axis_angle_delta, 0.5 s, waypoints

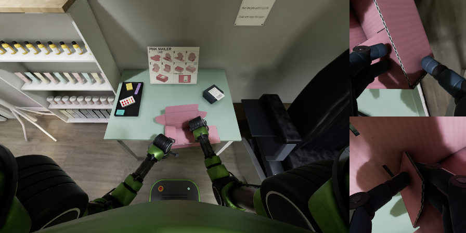R 502 -137 39, 35 23 -91, 18 94 30, 0, tips 0 -5 143, 12 10 146, -12 7 145. L 378 30 64, 50 -24 -83, -75 37 -56, 40, tips 0 25 145, 12 -32 147, -12 -31 147. Base. Head 0 60. Camera 97 0 936, 50 0 -87, 0 -100 0

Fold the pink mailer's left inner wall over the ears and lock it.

right position: -0.1 0.1 -0.5; rotation: 0.43 0.85 0.31 0.9; thumb: 0.0 1.8 -0.8; index: 0.0 -3.0 -2.2; middle: 0.0 -2.6 -1.6
left position: -0.3 1.2 0.3; rotation: 0.26 0.38 -0.89 20.3; gripper: 5.2; thumb: 0.0 1.0 0.1; index: 0.0 -0.2 0.0; middle: 0.0 -0.5 -0.1
base: 0.0 0.0 0.0
